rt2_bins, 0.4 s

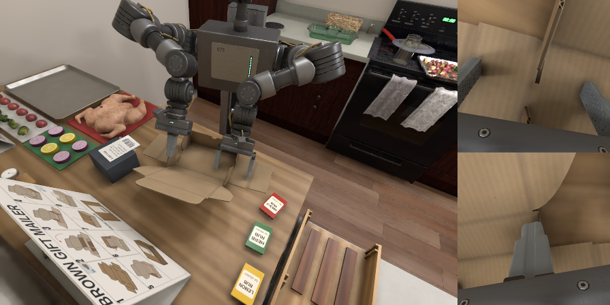R 645 -93 87, 54 -2 -84, -3 -100 0, 0. L 597 119 18, 48 -3 -88, -6 -100 0, 109. Base. Camera 1122 196 642, -69 -13 -71, -24 97 6

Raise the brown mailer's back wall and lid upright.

0 103 129 121 127 120 128 255 128 128 128 128 128 128 2 128 128 128
